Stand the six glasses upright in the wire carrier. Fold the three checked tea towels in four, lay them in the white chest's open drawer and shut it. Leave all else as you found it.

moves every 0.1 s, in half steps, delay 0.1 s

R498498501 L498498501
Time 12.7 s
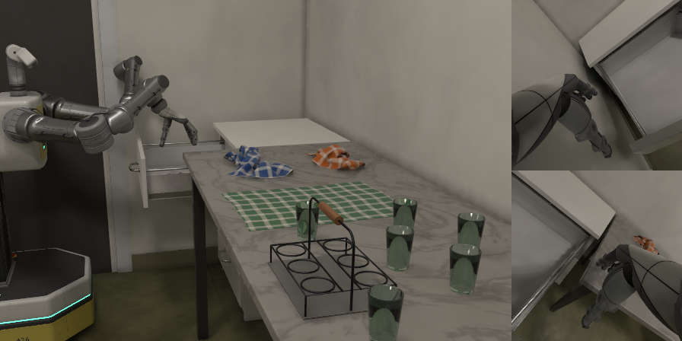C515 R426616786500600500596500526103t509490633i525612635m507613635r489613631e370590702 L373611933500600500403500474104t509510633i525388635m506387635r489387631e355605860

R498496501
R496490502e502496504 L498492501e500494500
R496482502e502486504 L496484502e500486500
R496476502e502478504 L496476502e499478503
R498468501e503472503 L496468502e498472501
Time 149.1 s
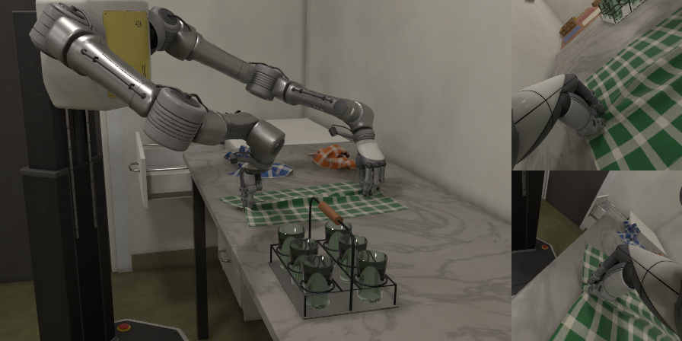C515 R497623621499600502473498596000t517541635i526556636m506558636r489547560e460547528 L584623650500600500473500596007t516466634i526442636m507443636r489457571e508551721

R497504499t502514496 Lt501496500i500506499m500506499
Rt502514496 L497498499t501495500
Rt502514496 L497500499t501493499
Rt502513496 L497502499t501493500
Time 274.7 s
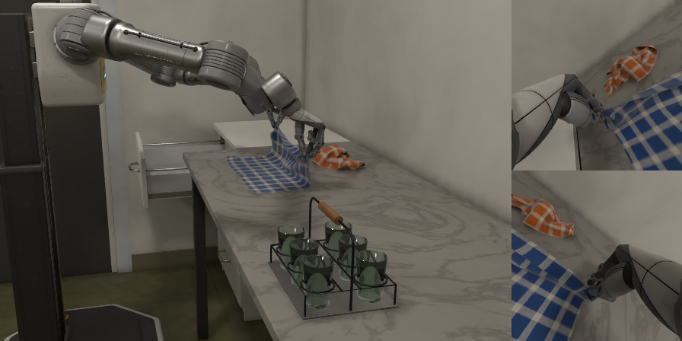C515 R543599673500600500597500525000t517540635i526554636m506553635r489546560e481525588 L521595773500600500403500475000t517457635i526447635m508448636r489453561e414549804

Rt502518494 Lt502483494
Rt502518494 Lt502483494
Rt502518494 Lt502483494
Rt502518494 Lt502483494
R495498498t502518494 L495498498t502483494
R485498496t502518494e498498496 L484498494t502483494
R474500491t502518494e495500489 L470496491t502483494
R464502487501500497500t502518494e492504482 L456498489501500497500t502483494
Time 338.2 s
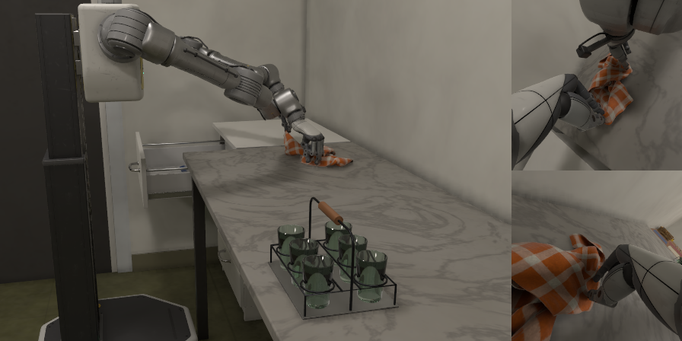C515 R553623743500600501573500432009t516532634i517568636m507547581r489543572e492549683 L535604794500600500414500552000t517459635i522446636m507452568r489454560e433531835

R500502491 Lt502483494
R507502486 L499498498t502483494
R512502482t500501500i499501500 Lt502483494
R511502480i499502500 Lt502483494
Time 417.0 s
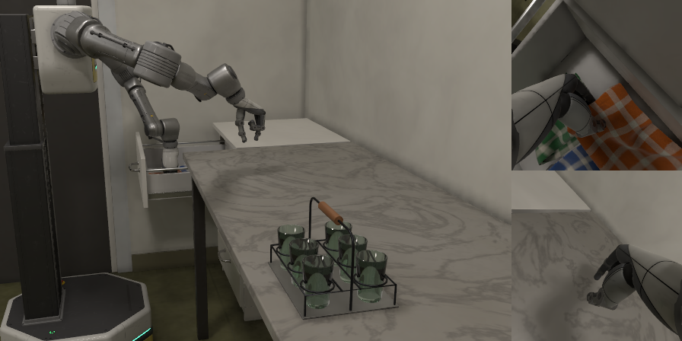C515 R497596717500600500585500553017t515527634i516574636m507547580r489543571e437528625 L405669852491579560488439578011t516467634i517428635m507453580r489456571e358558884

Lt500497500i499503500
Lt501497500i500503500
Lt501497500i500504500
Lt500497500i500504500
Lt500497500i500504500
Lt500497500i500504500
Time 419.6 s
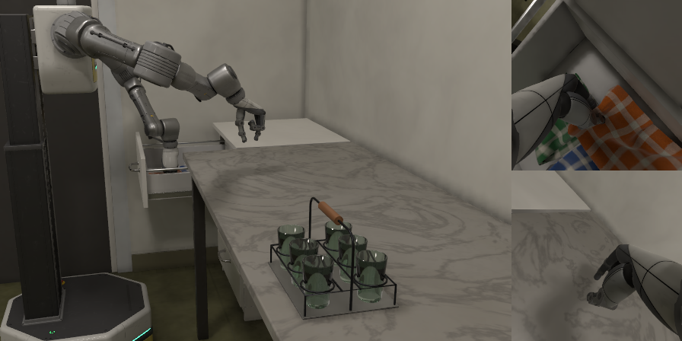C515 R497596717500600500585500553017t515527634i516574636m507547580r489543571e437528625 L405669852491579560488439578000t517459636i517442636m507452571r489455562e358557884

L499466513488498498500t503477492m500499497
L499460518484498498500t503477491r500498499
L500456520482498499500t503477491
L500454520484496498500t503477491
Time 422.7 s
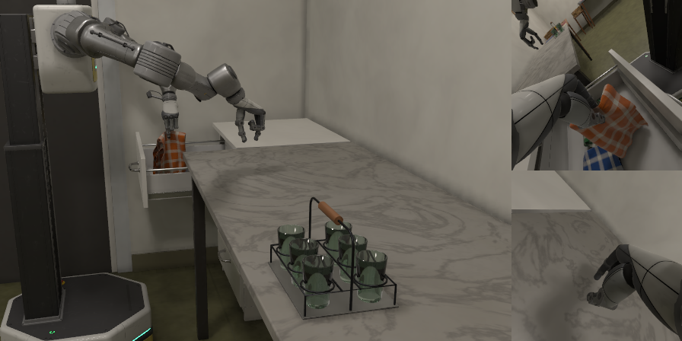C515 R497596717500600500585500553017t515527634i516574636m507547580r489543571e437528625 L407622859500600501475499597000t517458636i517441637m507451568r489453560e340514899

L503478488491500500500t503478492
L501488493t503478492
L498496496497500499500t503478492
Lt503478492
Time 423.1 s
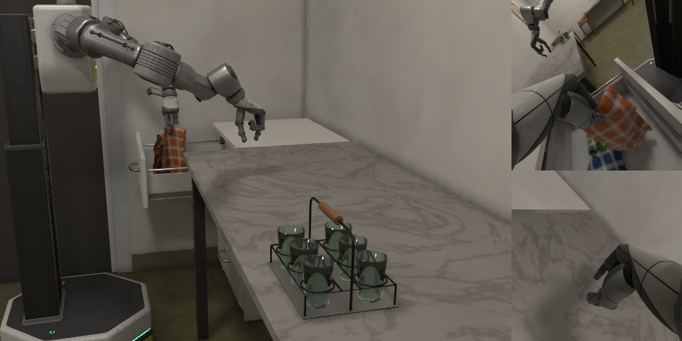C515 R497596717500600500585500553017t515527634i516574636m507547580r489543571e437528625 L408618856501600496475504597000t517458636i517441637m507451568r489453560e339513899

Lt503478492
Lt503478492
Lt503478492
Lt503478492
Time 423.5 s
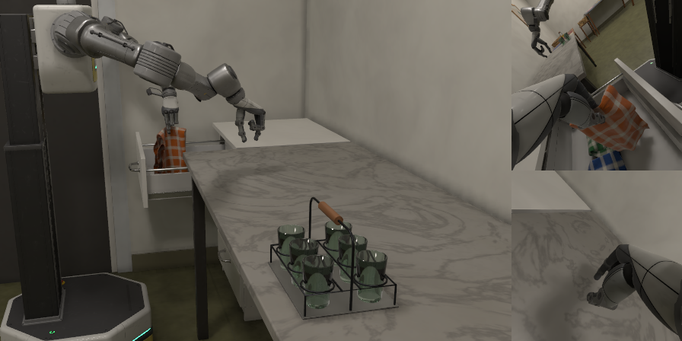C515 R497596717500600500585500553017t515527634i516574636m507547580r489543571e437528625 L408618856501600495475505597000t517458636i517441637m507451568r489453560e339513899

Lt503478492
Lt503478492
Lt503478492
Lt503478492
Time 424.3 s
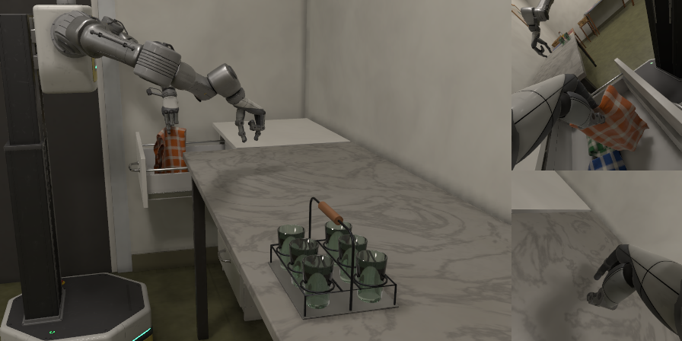C515 R497596717500600500585500553017t515527634i516574636m507547580r489543571e437528625 L408618856501600495475505597000t517458636i517441637m507451568r489453560e339513899

Lt503478492
Lt503478492
Lt503478492
Lt503478492
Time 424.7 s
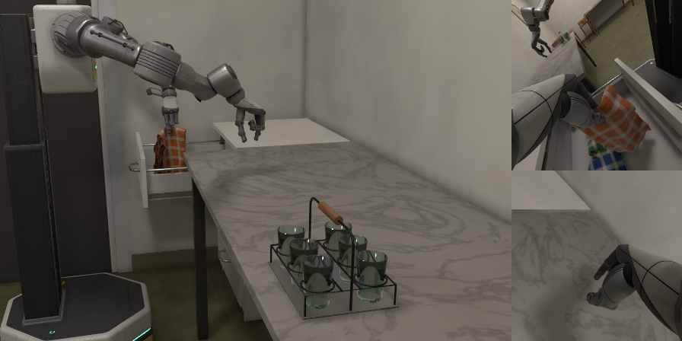C515 R497596717500600500585500553017t515527634i516574636m507547580r489543571e437528625 L408618856501600495475505597000t517458636i517441637m507451568r489453560e339513899

Lt503478492
Lt503478492
Lt503478492
Lt503478492
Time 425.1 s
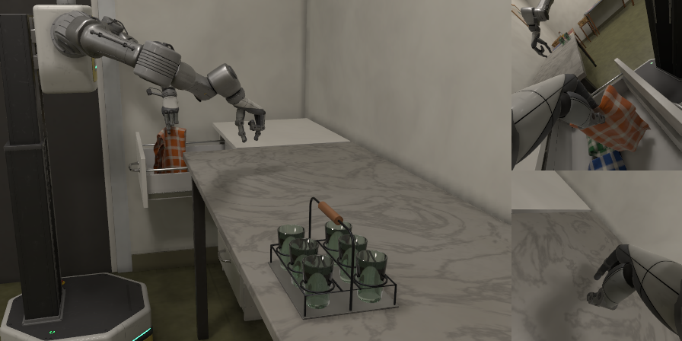C515 R497596717500600500585500553017t515527634i516574636m507547580r489543571e437528625 L408618856501600495475505597000t517458636i517441637m507451568r489453560e339513899

Lt503478492
Lt503478492
Lt503478492
Lt503478492
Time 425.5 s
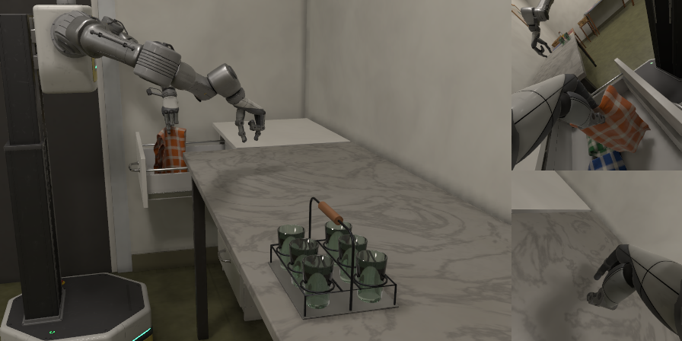C515 R497596717500600500585500553017t515527634i516574636m507547580r489543571e437528625 L408618856501600495475505597000t517458636i517441637m507451568r489453560e339513899

Lt503478492
Lt503478492
Lt503478492
Lt503478492
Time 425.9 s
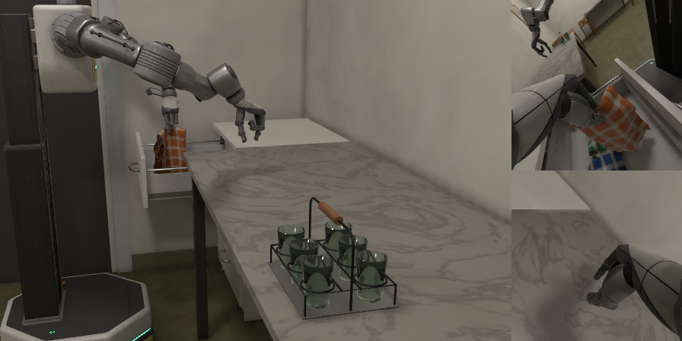C515 R497596717500600500585500553017t515527634i516574636m507547580r489543571e437528625 L408618856501600495475505597000t517458636i517441637m507451568r489453560e339513899

Lt503478492
L499504498t503478492
L499514498t503478492e513510499
L499526503497500499500t503478492e514520498
L497534508495500498500t503478492e510528498
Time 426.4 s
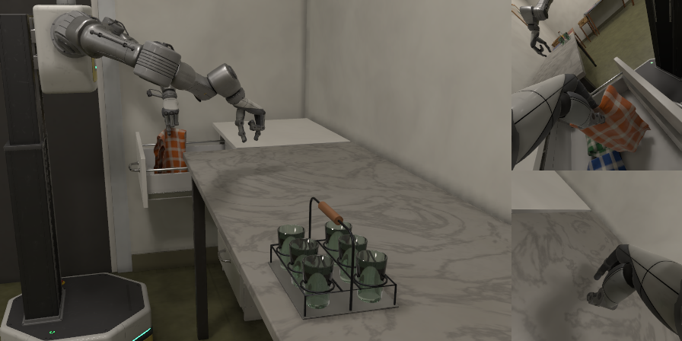C515 R497596717500600500585500553017t515527634i516574636m507547580r489543571e437528625 L408620856501600495475505597000t517458636i517441637m507451568r489453560e340514899

L494534516495500498500t503478492
L491528524t503478492
L488522532497500499500t503478492
L487520534t503478492
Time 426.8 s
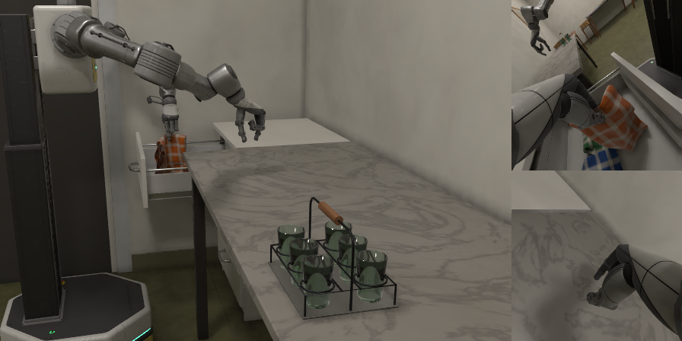C515 R497596717500600500585500553017t515527634i516574636m507547580r489543571e437528625 L407627860502600492475509596000t517458636i517441637m507451568r489453560e340519899

L487520536t503478492
L487518536t503478492
L489516535t503478492
L489518535t503478492
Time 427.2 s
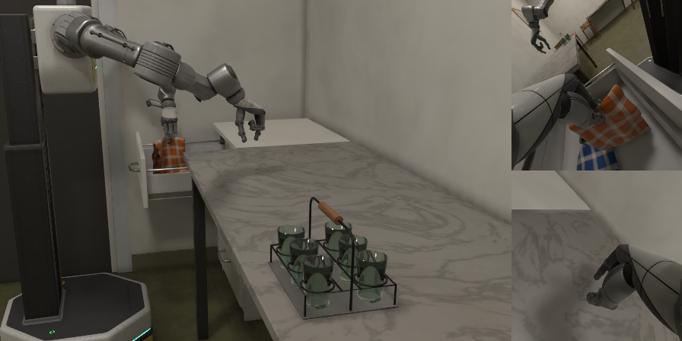C515 R497596717500600500585500553017t515527634i516574636m507547580r489543571e437528625 L405631868503600491475510596000t517458636i517441637m507451568r489453560e339522898

L489518535t503478492
L489518535t503478492
L489520531503500501500t503478492
L490518528t503478492e510510498
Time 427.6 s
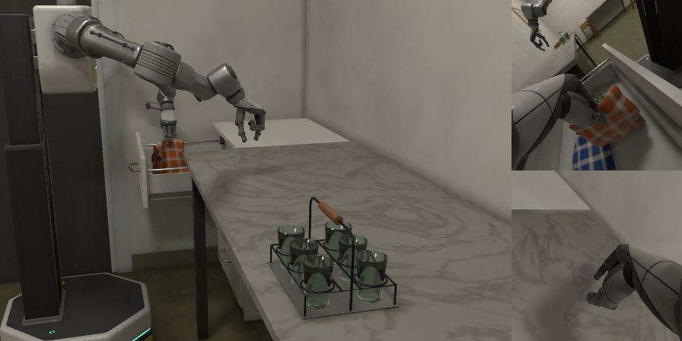C515 R497596717500600500585500553017t515527634i516574636m507547580r489543571e437528625 L402636875503600491475510596000t517458636i517441637m507451568r489453560e338526898

L493514523503500501500t503478492
L495510518t503478492
L496506511503500501500t503478492
Lt503478492
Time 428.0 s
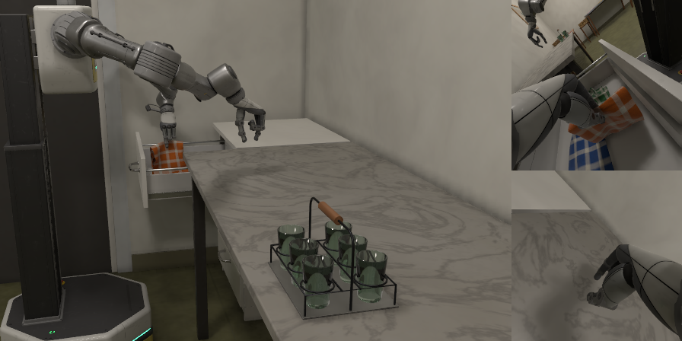C515 R497596717500600500585500553017t515527634i516574636m507547580r489543571e437528625 L401639880502600492475508597000t517458636i517441637m507451568r489453560e339528897

Lt503478492
Lt503478492
Lt503478492
Lt503478492
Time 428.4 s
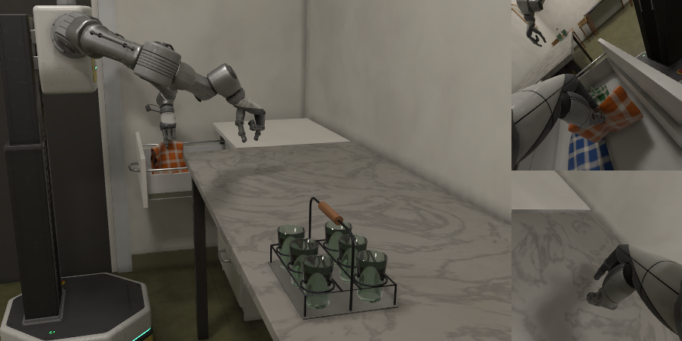C515 R497596717500600500585500553017t515527634i516574636m507547580r489543571e437528625 L401639881502600493475508597000t517458636i517441637m507451568r489453560e339528897

Lt503478492
Lt503478492
Lt503478492
Lt503478492
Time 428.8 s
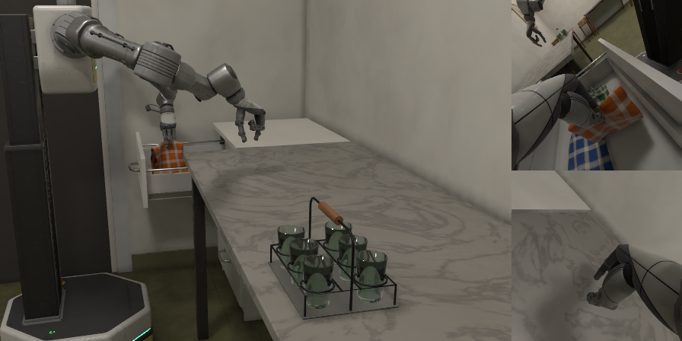C515 R497596717500600500585500553017t515527634i516574636m507547580r489543571e437528625 L401639881502600493475508597000t517458636i517441637m507451568r489453560e339528897

L497500499t503478492
L494506507t503478492
L494512516502498499500t503478492
L493518523t503478492
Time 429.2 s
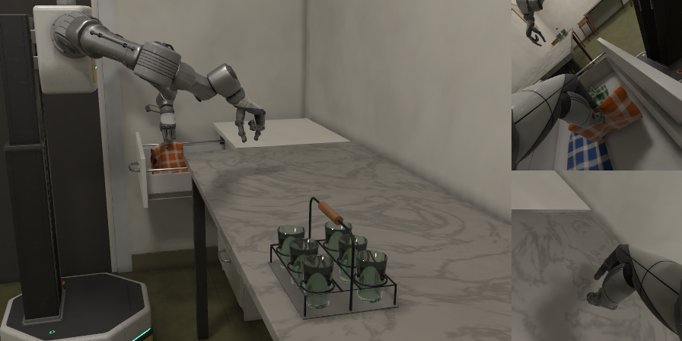C515 R497596717500600500585500553017t515527634i516574636m507547580r489543571e437528625 L400640882502600493475507597000t517458636i517441637m507451568r489453560e339528897

L489524529504500500500t503478492
L489528531504500500500t503478492
L491528530506500499500t503478492
L490526528507500501500t503478492
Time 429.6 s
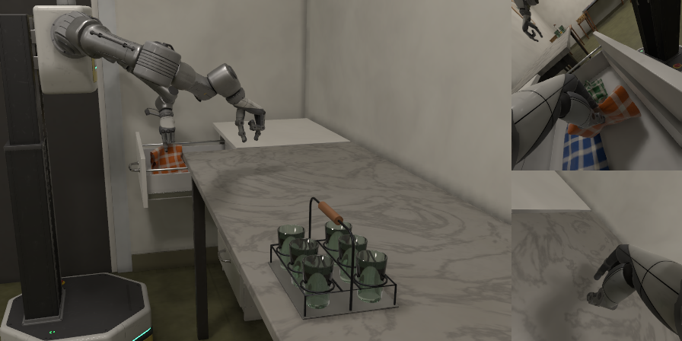C515 R497596717500600500585500553017t515527634i516574636m507547580r489543571e437528625 L399646888502600495474505597000t517458636i517441637m507451568r489453560e340533896

L490528528510500502500t503478492
L491530526512500502500t503478492
L491530526512500502500t503478492
L491530524512500503500t503478492e519516494
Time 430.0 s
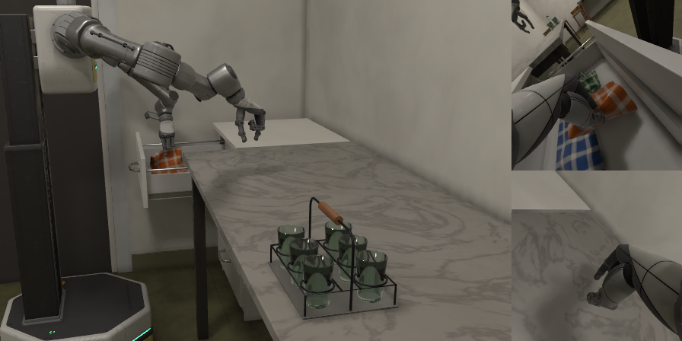C515 R497596717500600500585500553017t515527634i516574636m507547580r489543571e437528625 L397653895500600502475498597000t517458636i517441637m507451568r489453560e341537895

L491532524512500503500t503478492
L495532524514500503500t503478492
L494532520514500503500t503478492
L495528518514500503500t503478492
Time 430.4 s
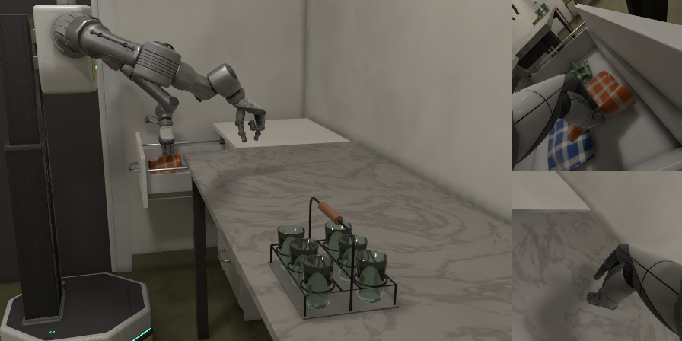C515 R497596717500600500585500553017t515527634i516574636m507547580r489543571e437528625 L396659900498600509475491596000t517458636i517441637m507451568r489453560e344541894

L494528516515500504500t503478492
L494522511512500503500t503478492
L497514508510500502500t503478492
L497506503t503478492
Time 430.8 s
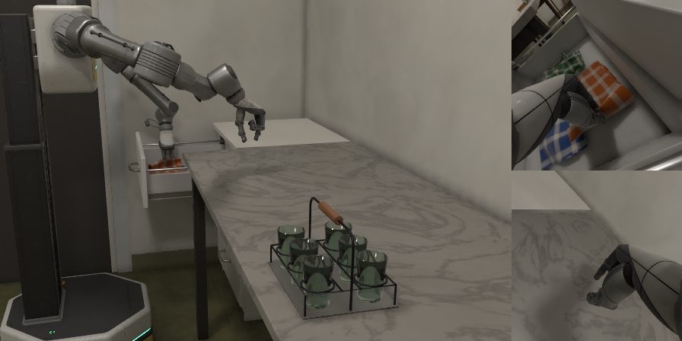C515 R497596717500600500585500553017t515527634i516574636m507547580r489543571e437528625 L394666904495598519475480595000t517458636i517441637m507451568r489453560e346544892

Lt503478492
L497498499502500499500t503478492
Lt503478492
Lt503478492
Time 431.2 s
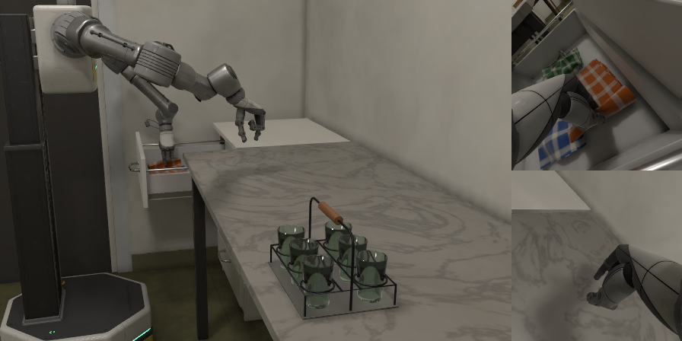C515 R497596717500600500585500553017t515527634i516574636m507547580r489543571e437528625 L394666904495598521475478594000t517458636i517441637m507451568r489453560e346544892

Lt503478492
Lt503478492
Lt502481493i503519493m500500501r500501501
Lt500495496i501505497m500501506r500502505
Lt498508499i499491499m500502509r500502507
Lt498512499i498486500m500500507r500502510
Lt498513500i499485499m500500503
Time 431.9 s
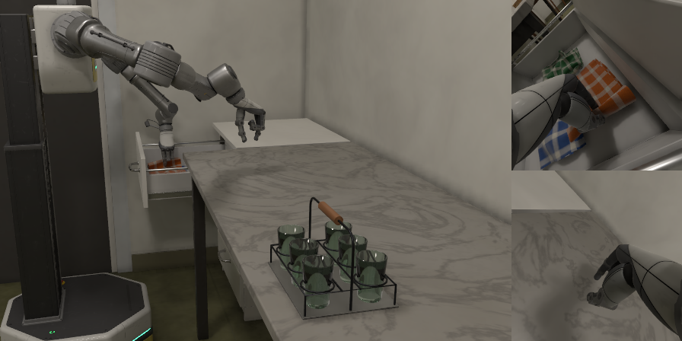C515 R497596717500600500585500553017t515527634i516574636m507547580r489543571e437528625 L394666904495598521475478594000t517461634i517438635m507453575r489455566e346544892

Lt499507500i499493500m500500502r500501504
Lt500502500m500500502
Li500501500m500500502
L498488501503500501500t500499500m500500502
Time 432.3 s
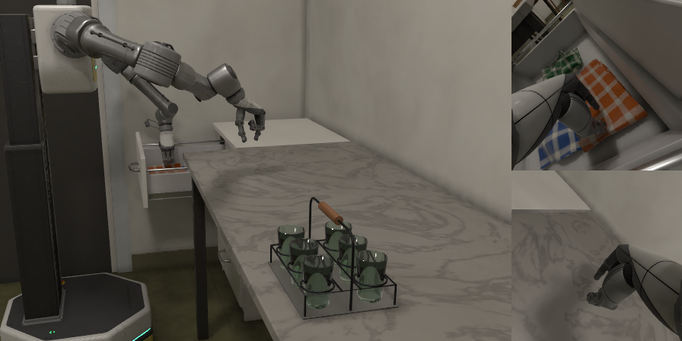C515 R497596717500600500585500553017t515527634i516574636m507547580r489543571e437528625 L394666904495598521475478594015t515471634i516427636m507453578r489456572e346544892

L497470503505500502500m500500502
L496452502505500502500e494452516
L497436499504500500500e491440519
L499428494
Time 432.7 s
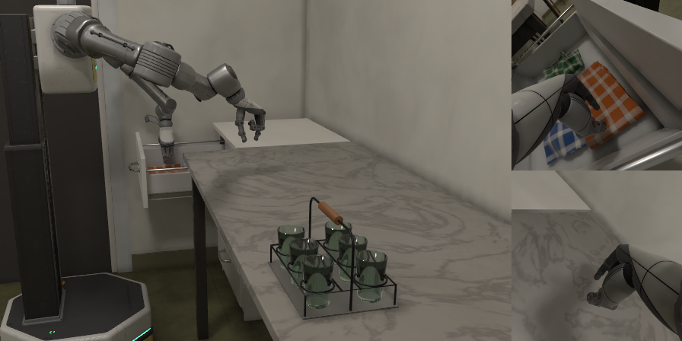C515 R497596717500600500585500553017t515527634i516574636m507547580r489543571e437528625 L394660905494597524476475594014t515470634i516428635m507453580r489456572e345538894

L502428488
L501430487498498501500
L503430486498496501500
L502430484498494501500
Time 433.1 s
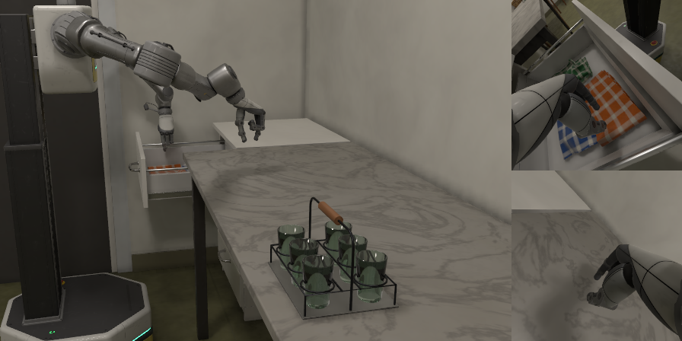C515 R497596717500600500585500553017t515527634i516574636m507547580r489543571e437528625 L394645903494597525475475593014t515470634i516428635m507453580r489456572e341525898

L501430482497494499500
L501430482496494500500e486448504
L503430481496492500500
L504434483
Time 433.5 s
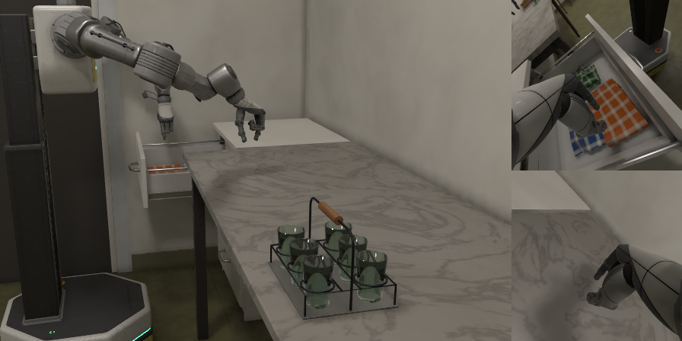C515 R497596717500600500585500553017t515527634i516574636m507547580r489543571e437528625 L395630900493597523470476593014t515470634i516428635m507453580r489456572e336513899

L503440486497494499500
L502450488497494499500
L500460489
L499474492498498501500
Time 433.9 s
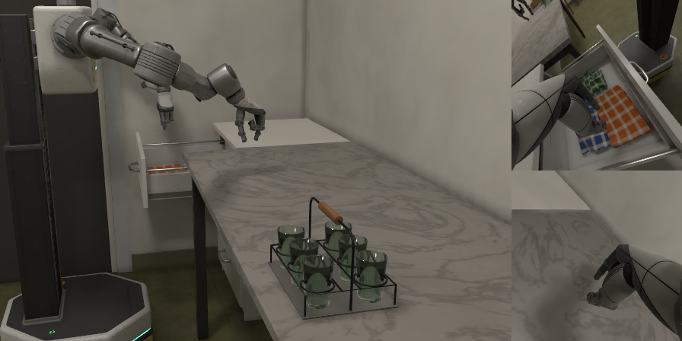C515 R497596717500600500585500553017t515527634i516574636m507547580r489543571e437528625 L395618897493597521466478591014t515470634i516428635m507453580r489456572e332505899

L500488496
hold
hold
L501500497
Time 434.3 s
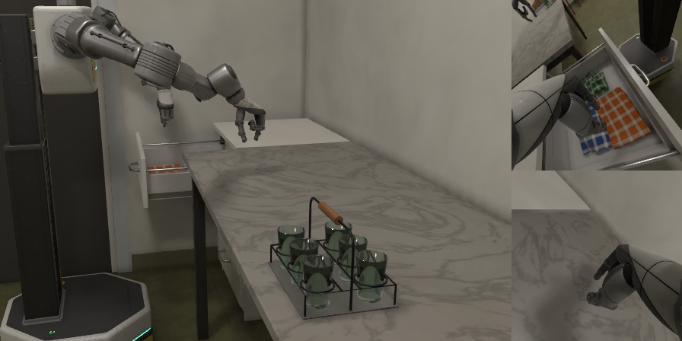C515 R497596717500600500585500553017t515527634i516574636m507547580r489543571e437528625 L396616896492598520466478591014t515470634i516428635m507453580r489456572e331503899

L514504487502502499500
L531510476504504500500t500501500i500499500
L547518462507504501500
L559524455510506502500t500502500i500499500
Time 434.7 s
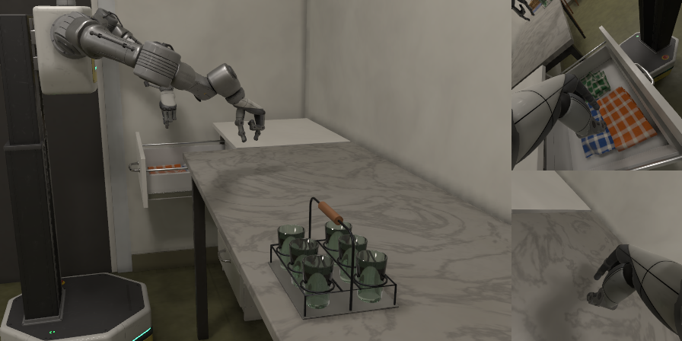C515 R497596717500600500585500553017t515527634i516574636m507547580r489543571e437528625 L400618893492597522468476592015t515471634i517428635m507453580r489456572e333505899

L564524451510506502500t500501500
L564524451510506502500t500501500i500499500
L564522451510506502500e564538492
L564524451509506500500t500501500i500498500e567536488
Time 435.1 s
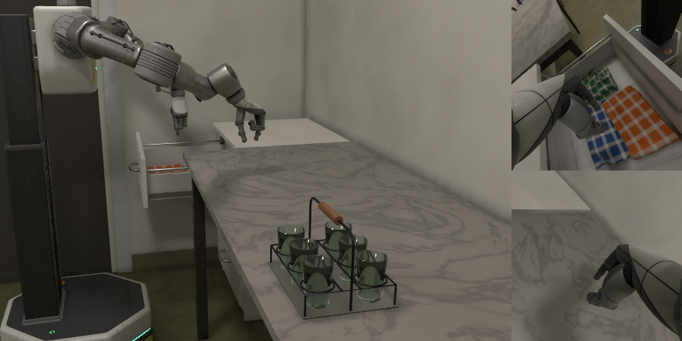C515 R497596717500600500585500553017t515527634i516574636m507547580r489543571e437528625 L414624884491595529472469591016t515472634i517427635m507453580r489456572e344513899

L562528453509506500500t500501500
L559534455510506502500
L555540456510504502500
L551548456509504500500
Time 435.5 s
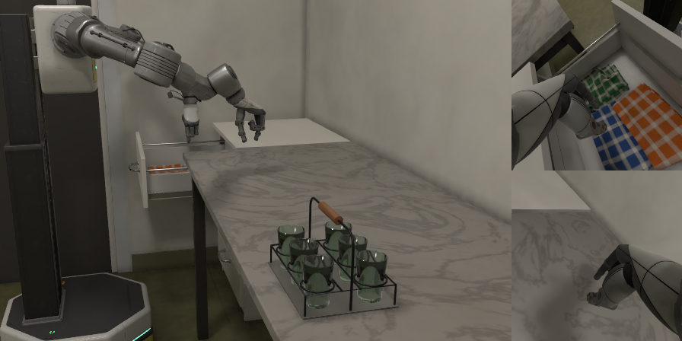C515 R497596717500600500585500553017t515527634i516574636m507547580r489543571e437528625 L426630876490593535476464590018t515473634i517425635m507453580r489456572e359522896

L545554459511504500500
L544556461511502500500
L539552465509502500500
L534546468507502501500
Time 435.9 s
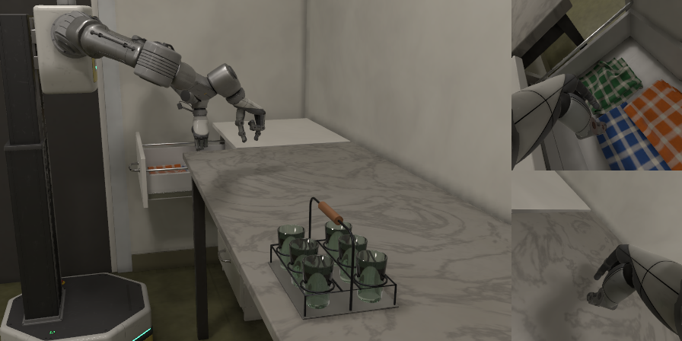C515 R497596717500600500585500553017t515527634i516574636m507547580r489543571e437528625 L438642867489590542479456587018t515473634i517425635m507453580r489456572e371534889

L528538475506502499500
L520528480506502499500
L509514490
L503502497
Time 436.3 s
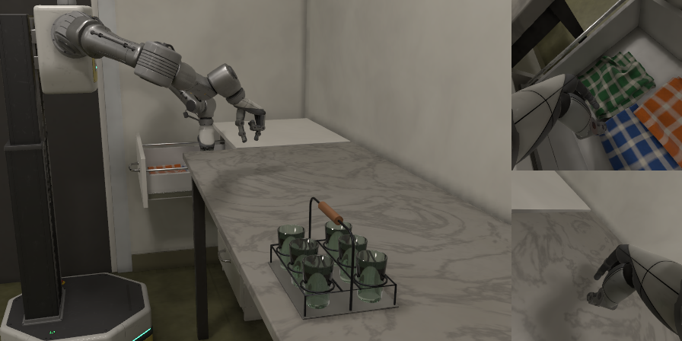C515 R497596717500600500585500553017t515527634i516574636m507547580r489543571e437528625 L444650862489588547481452586018t515473634i517425635m507453580r489456572e380541883

hold
hold
L495502504492500497500
L495506509483500496500t500501500
L493510514476500495500
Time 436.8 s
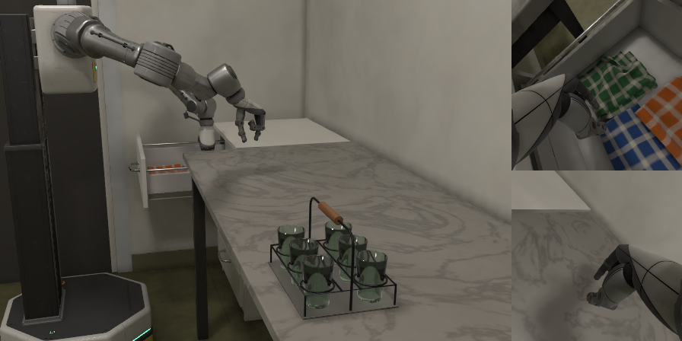C515 R497596717500600500585500553017t515527634i516574636m507547580r489543571e437528625 L444650862490589545480454586018t515473634i517425635m507453580r489456572e379542883

L494512516471500493500
L493512518468500492500t500501500
L493512518468500492500i500499500
L492514517469502494500
